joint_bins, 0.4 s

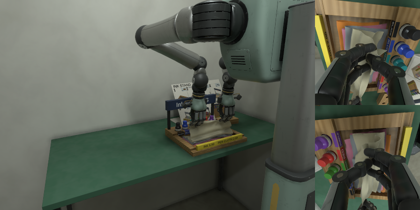R joints 89 24 -121 127 -66 -27 10, 356 -107 118, 13 0 -99, -99 0 -13, 0, tips 0 1 141, 23 3 144, 0 15 148, -23 4 144. L joints 90 16 -120 122 -65 -24 12, 373 67 117, 14 0 -99, 99 -1 14, 0, tips 0 7 145, 23 5 144, 0 -9 149, -23 1 144. Torso joints 851. Base. Camera -445 653 490, 88 -40 -26, -42 -91 -3

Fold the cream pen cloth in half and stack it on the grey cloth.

134 129 134 139 121 143 139 0 128 128 128 128 128 128 128 128 128 128 128 128 136 128 133 141 123 143 140 0 128 128 128 128 128 128 128 128 128 128 128 128 128 128 128 128
